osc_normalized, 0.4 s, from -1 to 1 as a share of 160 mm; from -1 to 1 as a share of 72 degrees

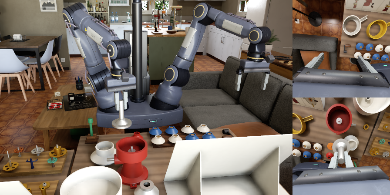R 405 -106 242, -1 0 -100, 27 -96 0, 19. L 343 464 278, 0 0 -100, 0 -100 0, 110. Base. Camera 1280 -121 614, -93 12 -36, 13 99 0

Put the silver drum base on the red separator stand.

[0.552, 0.153, 0.073, 0.000, 0.000, 0.000, 1.00, 0.000, 0.000, 0.000, 0.000, 0.000, 0.000, -1.00, 0.000, 0.000, 0.000]
